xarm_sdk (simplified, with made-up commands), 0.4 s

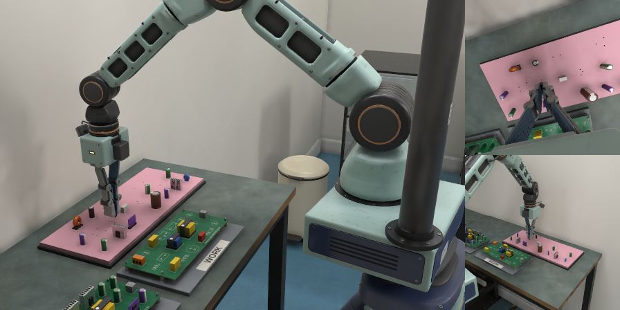R 581 151 40, 1 0 -100, 12 -99 0, 5. Base. Camera -236 931 630, 49 -78 -39, -85 -53 0
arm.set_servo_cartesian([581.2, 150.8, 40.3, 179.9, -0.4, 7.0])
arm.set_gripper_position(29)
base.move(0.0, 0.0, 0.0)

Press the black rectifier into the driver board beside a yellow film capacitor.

arm.set_servo_cartesian([499.9, 165.7, 68.8, 180.2, 0.0, -23.2])
arm.set_gripper_position(0)
